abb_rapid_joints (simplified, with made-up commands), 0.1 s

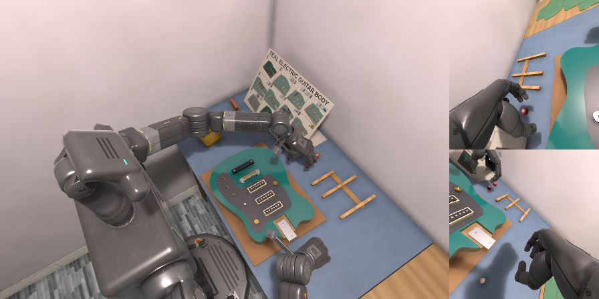R joints 18 59 -31 133 34 -78 48, 379 -248 957, 0 0 -100, 100 8 0, 12, tips 18 28 106, 17 66 107, 7 44 74, -10 40 66, -21 39 60. L joints 62 18 -66 60 71 -54 -19, 600 48 909, -1 0 -100, -61 79 1, 54, tips 15 -8 124, 24 -75 125, 6 -78 125, -10 -40 66, -21 -39 59. Torso joints 378. Base. Camera 126 -319 1890, 21 50 -84, 86 -51 -9
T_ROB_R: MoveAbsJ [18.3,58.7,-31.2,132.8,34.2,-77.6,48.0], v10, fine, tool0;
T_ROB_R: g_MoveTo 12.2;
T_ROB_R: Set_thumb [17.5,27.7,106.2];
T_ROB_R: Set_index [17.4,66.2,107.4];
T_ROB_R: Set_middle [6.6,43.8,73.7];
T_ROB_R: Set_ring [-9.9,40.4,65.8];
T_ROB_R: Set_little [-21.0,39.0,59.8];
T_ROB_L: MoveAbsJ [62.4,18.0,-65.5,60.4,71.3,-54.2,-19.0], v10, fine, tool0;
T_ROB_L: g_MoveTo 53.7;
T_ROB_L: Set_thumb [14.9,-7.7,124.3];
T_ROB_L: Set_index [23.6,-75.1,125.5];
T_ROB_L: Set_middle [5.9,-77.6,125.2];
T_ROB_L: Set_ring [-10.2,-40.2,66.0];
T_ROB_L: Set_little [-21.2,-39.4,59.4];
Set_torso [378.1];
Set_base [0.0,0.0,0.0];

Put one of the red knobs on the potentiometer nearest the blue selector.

T_ROB_R: MoveAbsJ [18.2,58.7,-31.2,132.8,34.2,-77.5,48.1], v10, fine, tool0;
T_ROB_R: g_MoveTo 12.1;
T_ROB_R: Set_thumb [17.6,27.8,106.2];
T_ROB_R: Set_index [17.1,66.0,107.3];
T_ROB_R: Set_middle [6.6,43.8,73.8];
T_ROB_R: Set_ring [-9.9,40.8,65.3];
T_ROB_R: Set_little [-21.1,39.5,59.5];
T_ROB_L: MoveAbsJ [62.5,15.6,-66.9,56.9,60.9,-50.1,-1.6], v200, fine, tool0;
T_ROB_L: g_MoveTo 40.0;
T_ROB_L: Set_thumb [14.9,-19.8,124.4];
T_ROB_L: Set_index [23.6,-71.7,125.5];
T_ROB_L: Set_middle [5.9,-72.9,125.1];
T_ROB_L: Set_ring [-10.3,-40.4,65.4];
T_ROB_L: Set_little [-21.7,-39.7,59.3];
Set_base [0.1,0.0,0.0];
